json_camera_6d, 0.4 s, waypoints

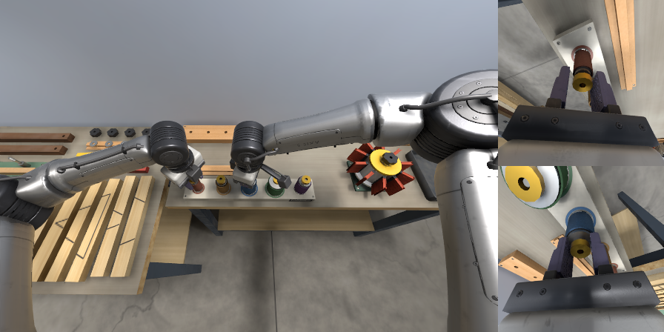R 0 38 537, 0 49 87, -36 82 -45, 29. L -169 38 536, 0 49 87, 56 -72 41, 33. Base. Head 0 61. Camera 1450, 0 -49 -87
{"right": {"position": [0.000, 0.038, 0.537], "rotation": [0.933, 0.312, -0.177, -0.359, 0.816, -0.454], "gripper": 0.029}, "left": {"position": [-0.169, 0.038, 0.536], "rotation": [-0.829, -0.487, 0.274, 0.559, -0.722, 0.408], "gripper": 0.033}, "base": [0.000, 0.000, 0.000], "head": [0.000, 1.061]}

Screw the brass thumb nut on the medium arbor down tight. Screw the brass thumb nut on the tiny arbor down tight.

{"right": {"position": [0.000, 0.038, 0.537], "rotation": [0.542, 0.733, -0.411, -0.840, 0.474, -0.263], "gripper": 0.020}, "left": {"position": [-0.169, 0.038, 0.536], "rotation": [-0.332, -0.823, 0.461, 0.943, -0.290, 0.162], "gripper": 0.020}, "base": [0.000, 0.000, 0.000], "head": [0.006, 1.058]}
